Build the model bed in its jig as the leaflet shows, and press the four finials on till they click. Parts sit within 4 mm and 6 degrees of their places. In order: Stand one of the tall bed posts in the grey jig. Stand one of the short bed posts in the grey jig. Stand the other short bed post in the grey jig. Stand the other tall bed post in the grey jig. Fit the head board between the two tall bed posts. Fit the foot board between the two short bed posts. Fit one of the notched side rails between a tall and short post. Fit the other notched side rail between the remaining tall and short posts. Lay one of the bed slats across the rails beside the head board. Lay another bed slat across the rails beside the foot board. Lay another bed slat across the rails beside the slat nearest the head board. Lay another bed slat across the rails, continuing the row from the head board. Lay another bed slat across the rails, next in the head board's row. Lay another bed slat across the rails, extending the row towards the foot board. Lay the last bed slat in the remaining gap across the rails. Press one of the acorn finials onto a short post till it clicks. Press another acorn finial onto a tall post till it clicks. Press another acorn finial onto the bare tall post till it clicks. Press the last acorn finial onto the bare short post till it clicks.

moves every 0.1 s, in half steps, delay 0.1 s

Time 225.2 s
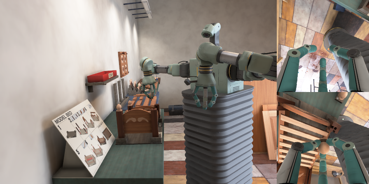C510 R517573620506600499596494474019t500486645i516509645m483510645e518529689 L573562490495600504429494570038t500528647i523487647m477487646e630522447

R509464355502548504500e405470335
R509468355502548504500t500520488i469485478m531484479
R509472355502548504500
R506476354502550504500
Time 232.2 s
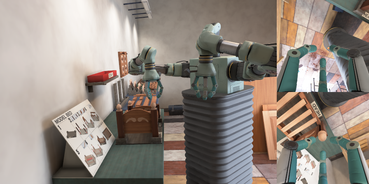C510 R517558544503600494540494408042t500471647i525514647m475514646e495520611 L573551489495600504429494570038t500528647i523487647m477487646e630514449

hold
hold
B500500495
B500500485
B500500474
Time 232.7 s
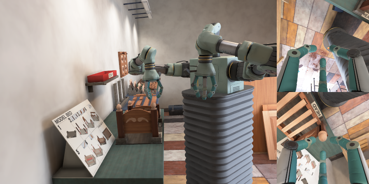C510 R517558545502600494539494408042t500471647i525514647m475514646e495520611 L572551490495600504430494571038t500528647i523487647m477487646e629514449

B501500463
L500498504 B501499453
B501499444
B500499437
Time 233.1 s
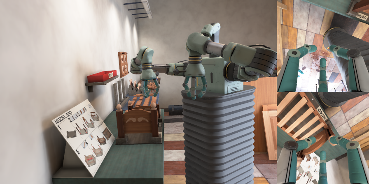C510 R512558557502600494528494404042t500471647i525514647m475514646e498520624 L561551496496600505439494579038t500528647i523487647m477487646e615514449

B501500430
B501499424
B501499420
B500499418
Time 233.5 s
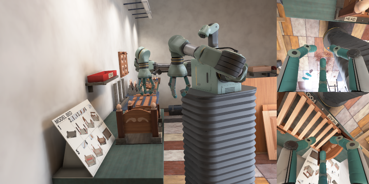C510 R508558581500600494508494400042t500471647i525514647m475514646e507520648 L543551511497600505456494590038t500528647i523487647m477487646e588514453

B501500417
B501499417
B501499419
B501499423
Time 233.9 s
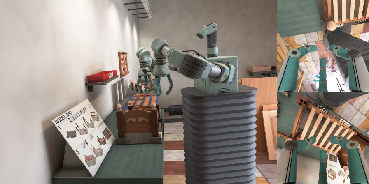C510 R509558609499600494484494402042t500471647i525514647m475514646e524520674 L527551533498600506479494598038t500528647i523487647m477487646e556514466

B501500428
B500500434
B500499442
B501499450
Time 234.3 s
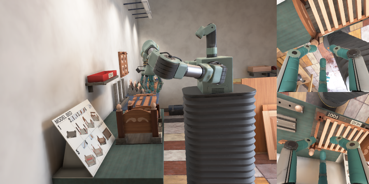C510 R515558632498600494464493407042t500471647i525514647m475514646e545520693 L517551553499600506499494600038t500528647i523487647m477487646e532514483

B501500460
B500500470
B500500482
B500500492
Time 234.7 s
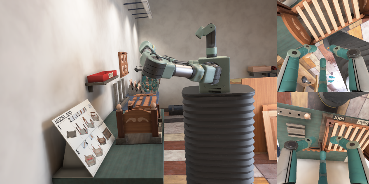C510 R520558643497600494454493411042t500471647i525514647m475514646e558520702 L514551565500600506510494599038t500528647i523487647m477487646e519514495

hold
hold
hold
hold
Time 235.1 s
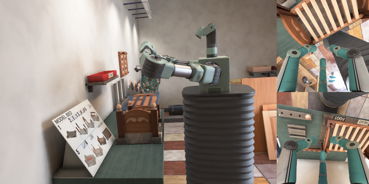C510 R521558643497600494454494412042t500471647i525514647m475514646e560520703 L514551566500600506510494599038t500528647i523487647m477487646e518514496

hold
R506502508500488500500t500498500i502501500m498501501
R510512515503474501500
R517544530504458500500m498501500
R520578541505450502500
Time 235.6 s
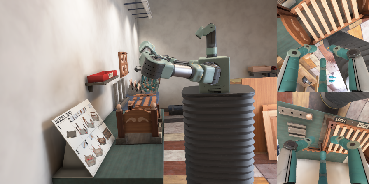C510 R522559645497600495462494408045t500469647i527515647m474515647e560520704 L514551566500600506510494599038t500528647i523487647m477487646e518514496

R525606550504444500500
R525618555504440500500
R527624556504438500500
R527622556504440500500
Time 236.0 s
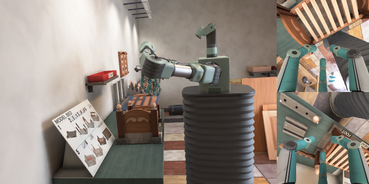C510 R525578654499600497496497400046t500469647i527515647m473516646e566528711 L514551566500600506510494599038t500528647i523487647m477487646e518514496

R527612549504444500500
R521598543504450500500
R515580530504460500500
R510562520502468499500
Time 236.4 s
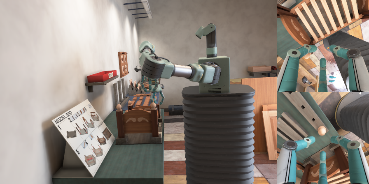C510 R529598663500600499529499404046t500469647i527515647m473516646e574538717 L514551566500600506510494599038t500528647i523487647m477487646e518514496

R506538508
R504516503500492500500
R503502501
hold
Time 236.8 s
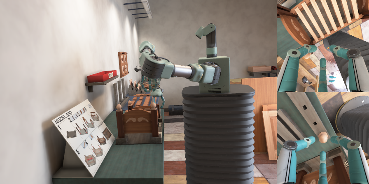C510 R530605664500600500540500408046t500469647i527515647m473516646e576541718 L514551566500600506510494599038t500528647i523487647m477487646e518514496

hold
R502512499
R502528499
R504544498
R504546500t500505500i495498500m503498500
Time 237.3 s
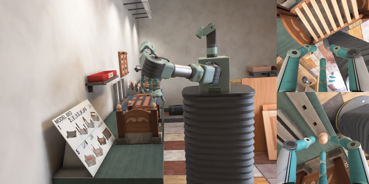C510 R530607664500600500539500408046t500469647i527515647m473516646e576543718 L514551566500600506510494599038t500528647i523487647m477487646e518514496

R504540500i495497500m504498500
R502528499501500502500t500505500i495497500m504498500
R502514499t500505500i495497500m504498500
Rt500505500i495497500m504498500
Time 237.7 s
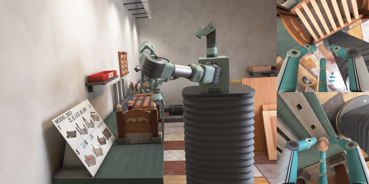C510 R531614664500600500539500408038t500474647i523513647m476514646e576547717 L514551566500600506510494599038t500528647i523487647m477487646e518514496

R502500499t500505500i495497500m504498500
Rt500505500i495497500m504498500
Rt500505500i495497500m504497500
Rt500505500i494497499m504497500
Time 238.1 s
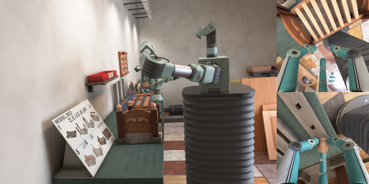C510 R530615664500600500539500408027t500479647i518510647m480512647e576548717 L514551566500600506510494599038t500528647i523487647m477487646e518514496

Rt500506497i491495495m508496496
Rt500515492i480488487m520489489
Rt500524485i470483477m530483478
Rt500525485i469483476m531482477
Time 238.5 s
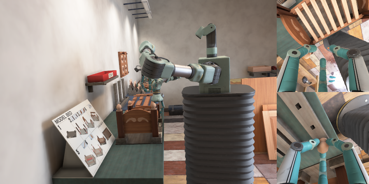C510 R530615664500600500539500408022t500482646i515508647m481511646e576548717 L514551566500600506510494599038t500528647i523487647m477487646e518514496

R502494499i470483477
R502474499
R502448499
R502424495
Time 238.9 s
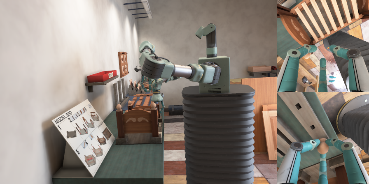C510 R530615664500600500539500408020t500483645i514508646m482511646e576547717 L514551566500600506510494599038t500528647i523487647m477487646e518514496

R500410487
R498398465
R495390440
R492396408
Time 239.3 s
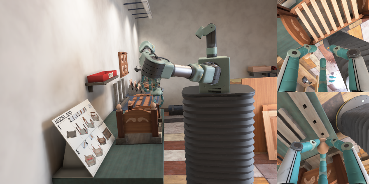C510 R530600662499600500539500408020t500483645i514508646m482511646e574539717 L514551566500600506510494599038t500528647i523487647m477487646e518514496

R491408386i470484478
R490422380
R490436389499500498500
R495468418
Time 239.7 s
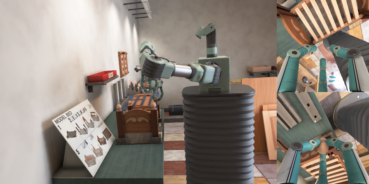C510 R528583644499600500539501408020t500483645i514508646m482511646e561530706 L514551566500600506510494599038t500528647i523487647m477487646e518514496

R498500447
R502512477
hold
hold
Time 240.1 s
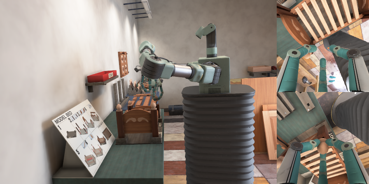C510 R527581633500600500539500408020t500483645i514508646m482511646e554529697 L514551566500600506510494599038t500528647i523487647m477487646e518514496

hold
R502498499
R503500501
R504504503499500503500
R507508505t500523487i469485478
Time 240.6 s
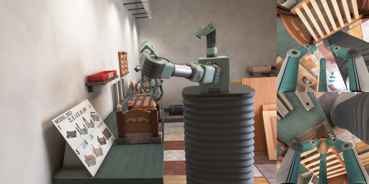C510 R527581632500600500539500408020t500483645i514508646m482511646e553529697 L514551566500600506510494599038t500528647i523487647m477487646e518514496

R507510505497500504500
R506510504
R503508501
R503508501
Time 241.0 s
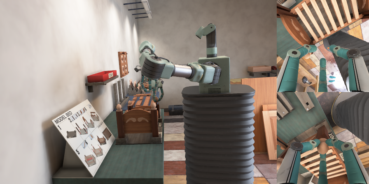C510 R528583633499600499539500408020t500483645i514508646m482511646e555531698 L514551566500600506510494599038t500528647i523487647m477487646e518514496

R502510499
R503510501
R503508501
hold
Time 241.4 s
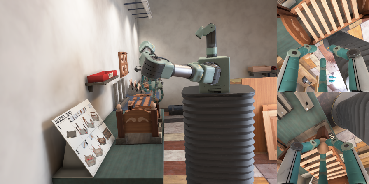C510 R528585633499600499539499408020t500483645i514508646m482511646e555532698 L514551566500600506510494599038t500528647i523487647m477487646e518514496

hold
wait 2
R502506499
R502514499
R503520501
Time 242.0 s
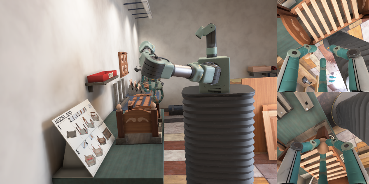C510 R528586633499600499539500408020t500483645i514508646m482511646e555533698 L514551566500600506510494599038t500528647i523487647m477487646e518514496

R503522501
R503526501
R500526500t500523486i470483478m530483479
R501526502502500499500
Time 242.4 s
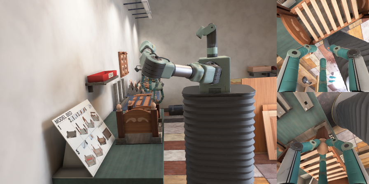C510 R528587633498600499540499408020t500483645i514508645m482510645e555534699 L515551566500600506510494599038t500528647i523487647m477487646e518514496

R499524503
R499524503
hold
hold
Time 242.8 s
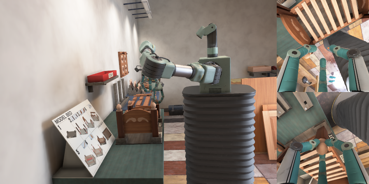C510 R528588633499600498540499408019t500483646i513507644m481509645e555534698 L515551566500600506510494599038t500528647i523487647m477487646e518514496

R499510503t500513494i484492492m517491492
R499498503t500501500i499500500m501500500
R499496503t500499500i501501500m499501500
Rt500497500i502501500m498501500
Rt500496500i503501500m498501500
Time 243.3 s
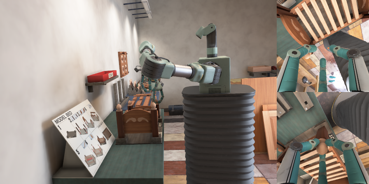C510 R527587633499600499540499408023t500481646i514508645m480510646e554534698 L514551566500600506510494599038t500528647i523487647m477487646e518514496

Rt500492500i508504501m494503500
Rt500493500i510506501m494504501
Rt500494500i507505501m496503501
R503498501i504503501m500501501
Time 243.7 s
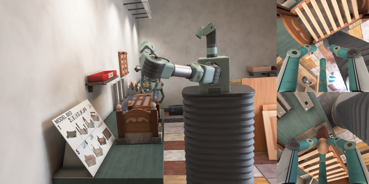C510 R527587633499600499540500408036t500474646i521511645m475513646e554534698 L514551566500600506510494599038t500528647i523487647m477487646e518514496

R503494501
R503472501m501500500
R505444502i500501500
R508420507
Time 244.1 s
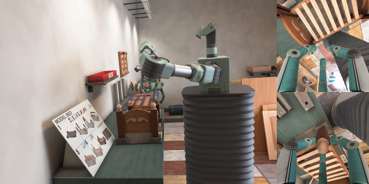C510 R527586633499600499540500408042t500471646i525514646m475514647e554533698 L514551566500600506510494599038t500528647i523487647m477487646e518514496

R516410514t500495500i504503500m496503500
R529400532t500487500i512507500m489507500
R542392549t500482500i516509500m484509500
R547390555
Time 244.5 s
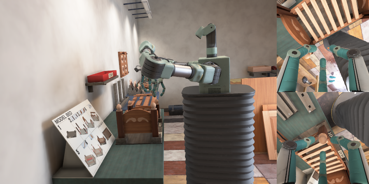C510 R530572635498600499540500408050t500466646i528516646m472516647e556523700 L514551566500600506510494599038t500528647i523487647m477487646e518514496

R546400553
R538428541
R529458532
R518482518m499501500
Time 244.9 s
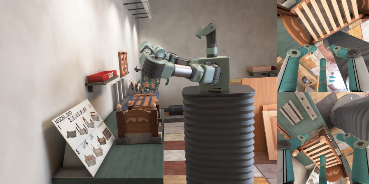C510 R537554644498600499540500408078t500453646i541523646m459523646e566511707 L514551566500600506510494599038t500528647i523487647m477487646e518514496

hold
hold
hold
hold
